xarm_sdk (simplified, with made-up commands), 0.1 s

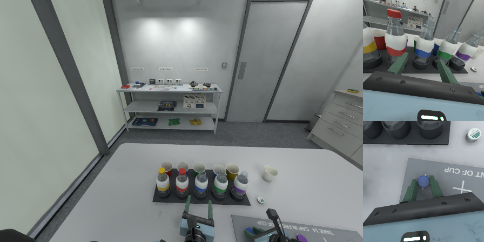R 436 -196 26, 49 29 -82, 50 -87 -1, 31. L 456 20 104, 98 3 -18, 3 -100 -2, 76. Base. Camera 172 23 646, 84 22 -49, 25 -97 0
right.set_servo_cartesian([435.6, -196.1, 26.3, -179.4, -34.7, 29.6])
right.set_gripper_position(241)
left.set_servo_cartesian([455.9, 20.5, 104.0, -175.1, -79.6, -3.3])
left.set_gripper_position(586)
base.move(0.0, 0.0, 0.0)

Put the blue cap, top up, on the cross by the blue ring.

right.set_servo_cartesian([433.8, -197.1, 34.3, -179.4, -34.7, 29.6])
right.set_gripper_position(320)
left.set_servo_cartesian([456.0, 20.5, 104.0, -175.0, -79.6, -3.4])
base.move(0.0, -0.1, 0.0)
